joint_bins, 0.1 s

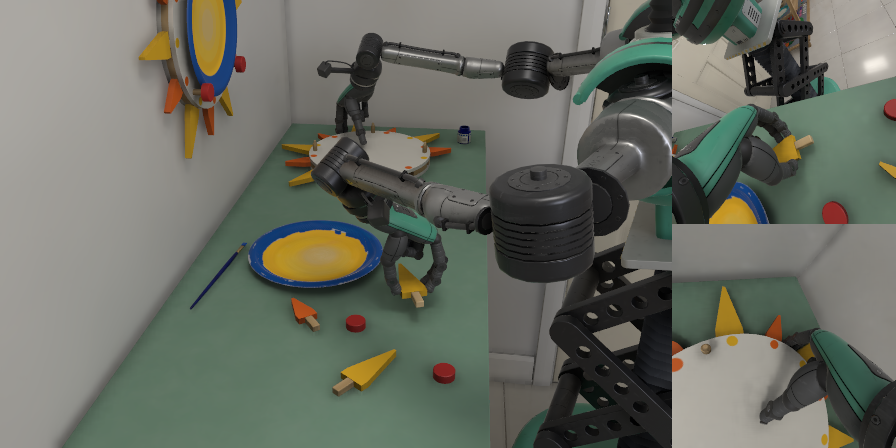R joints 79 18 -48 47 29 -84 55, 714 -246 33, -15 11 -98, 77 -61 -19, 96, tips 15 -12 123, 24 106 124, 6 106 125, -10 40 66, -22 39 60. L joints 82 83 -81 113 119 -93 -106, 339 307 45, 0 1 -100, 71 70 1, 33, tips 15 -23 124, 24 -71 125, 7 -70 125, -10 -41 58, -22 -41 52. Torso joints 192. Base. Camera 18 1131 603, 42 -78 -46, -89 -46 -3

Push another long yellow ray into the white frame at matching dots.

128 128 128 128 128 128 128 255 128 128 128 128 128 128 128 128 128 128 128 128 128 128 128 127 127 129 130 129 137 142 48 128 128 128 128 128 128 128 128 128 128 128 128 128 128 128 128 128 128 128
